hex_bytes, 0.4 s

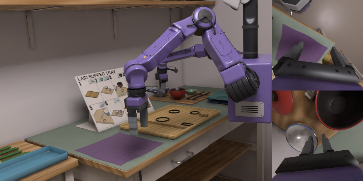R 143 438 2136, -3 98 20, 16 20 -97, 30. L -14 381 1181, 0 100 0, -37 0 -93, 94. Base. Camera 1304, -1 20 98, 100 7 0

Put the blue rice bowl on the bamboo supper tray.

80180280A800800800AE5800800800800800800000800800800
